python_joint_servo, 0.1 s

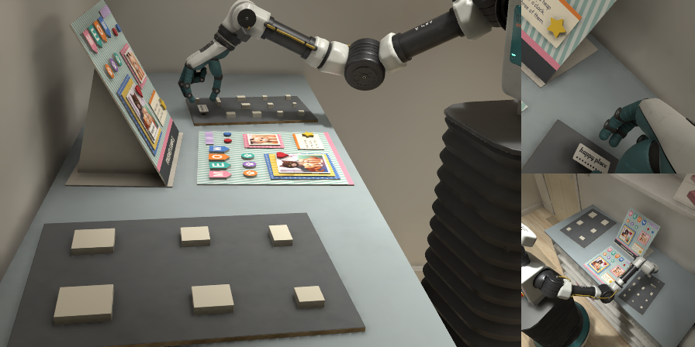R joints 47 35 70 34 -78 -9, 611 -502 54, 0 0 -100, 100 -5 0, 36, tips 15 21 124, 24 72 125, 6 73 126, -10 40 66, -21 39 59. Torso joints 273. Base. Camera 876 1026 506, -25 -89 -39, -97 25 4
arm.servo_j([0.821, 0.610, 1.216, 0.587, -1.355, -0.156])
arm.gripper.move(0.036)
arm.move_thumb(0.015, 0.021, 0.124)
arm.move_index(0.024, 0.072, 0.125)
arm.move_middle(0.006, 0.073, 0.126)
arm.move_ring(-0.010, 0.040, 0.066)
arm.move_little(-0.021, 0.039, 0.059)
torso.move(0.273)
base.move(0.000, 0.000, 0.000)

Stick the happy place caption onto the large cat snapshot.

arm.servo_j([0.794, 0.602, 1.197, 0.587, -1.310, -0.165])
arm.gripper.move(0.031)
arm.move_thumb(0.015, 0.026, 0.124)
arm.move_index(0.024, 0.070, 0.125)
arm.move_middle(0.006, 0.070, 0.125)
arm.move_little(-0.021, 0.039, 0.058)
